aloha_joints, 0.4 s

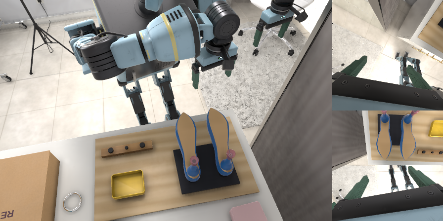R joints 145 -1 -87 77 -62 98 -99, 427 82 329, 0 0 -100, 0 -100 0, 110. L joints 47 126 -6 126 128 -83 26, 312 411 288, 0 0 -100, 0 -100 0, 110. Torso joints 410. Base. Camera 850 -243 878, -55 21 -81, 41 91 -5
[0.817, 2.203, -0.105, 2.207, 2.227, -1.455, 0.449, 1.00, 2.528, -0.025, -1.519, 1.348, -1.090, 1.711, -1.721, 1.00, 0.410, 0.000, 0.000, 0.000]

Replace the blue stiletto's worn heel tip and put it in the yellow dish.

[0.819, 2.207, -0.102, 2.212, 2.229, -1.456, 0.452, 1.00, 2.530, -0.019, -1.517, 1.359, -1.090, 1.708, -1.716, 1.00, 0.410, 0.019, 0.007, 0.051]
